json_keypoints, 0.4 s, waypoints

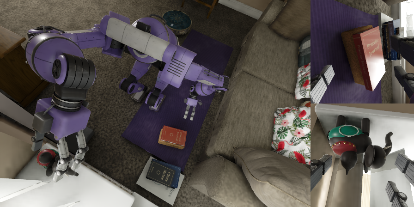R 806 52 964, 70 2 -71, 7 99 10, 104. L 81 407 179, 80 21 -56, 54 15 83, 104. Camera 764 274 1446, -45 -12 -88, -47 87 13
{"right": {"points": [721.5, 49.5, 1049.2, 801.7, -9.8, 958.1, 810.5, 113.3, 970.1]}, "left": {"points": [-15.3, 381.9, 246.3, 114.5, 416.5, 231.0, 47.5, 398.2, 127.7]}}

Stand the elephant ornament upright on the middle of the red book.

{"right": {"points": [730.4, 49.5, 1040.1, 810.8, -9.8, 949.3, 819.5, 113.3, 961.2]}, "left": {"points": [-15.5, 382.0, 246.2, 114.3, 416.6, 231.0, 47.4, 398.3, 127.6]}}
